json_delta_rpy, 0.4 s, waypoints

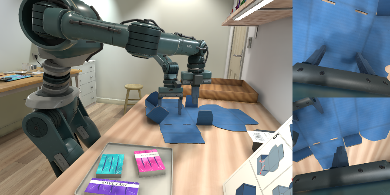R 553 -115 111, 6 0 -100, 100 -1 6, 0. L 471 3 16, 1 -22 -98, -100 -3 0, 83. Base. Camera 333 -884 345, 3 96 -28, 100 -2 2

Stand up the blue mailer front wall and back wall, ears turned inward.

{"right": {"position": {"x": 84.8, "y": -5.1, "z": -24.4}, "rotation": {"roll": 0.1, "pitch": -0.5, "yaw": -0.1}}, "left": {"position": {"x": -3.9, "y": 1.5, "z": -16.0}, "rotation": {"roll": 0.4, "pitch": 0.0, "yaw": 0.0}}}
